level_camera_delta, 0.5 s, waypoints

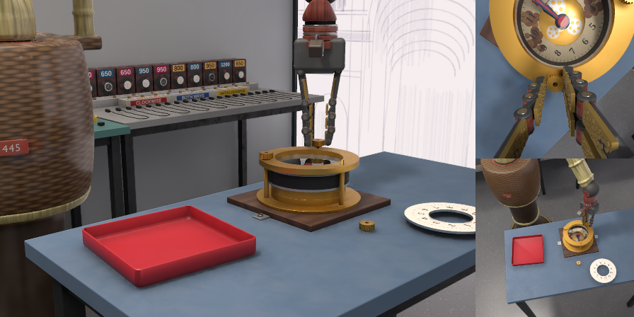R 151 219 1111, 1 100 0, -99 1 17, 22. Camera 334, 0 23 97, 100 1 0

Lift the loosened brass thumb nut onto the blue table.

R498496501500453501492
